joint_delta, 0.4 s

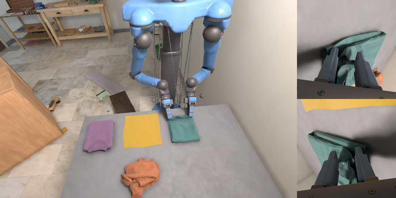R joints -39 -29 137 -22 -68 -52, 367 -82 838, 70 12 -70, -71 0 -71, 32. L joints -43 -27 136 -25 -71 -50, 367 66 839, 70 -12 -70, 71 -1 71, 32. Torso joints 602. Base. Camera 926 -215 1643, -68 0 -73, 7 100 -6

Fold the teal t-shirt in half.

R480488508486496521500 L483489508489497517500 B500500500
